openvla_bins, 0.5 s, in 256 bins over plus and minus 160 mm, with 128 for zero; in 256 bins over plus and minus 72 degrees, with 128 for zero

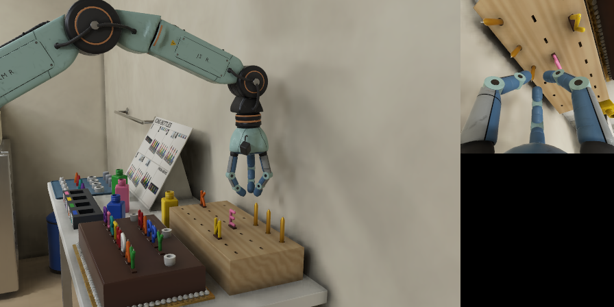R 47 84 1042, 3 98 19, -80 -9 60, 22, tips 0 -19 147, 16 10 146, -16 9 147. Base. Camera 433, 2 -98 -17

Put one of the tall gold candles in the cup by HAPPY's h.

139 134 143 128 128 128 40 128 128 128 128 128 128 128 128 128 128 128 128
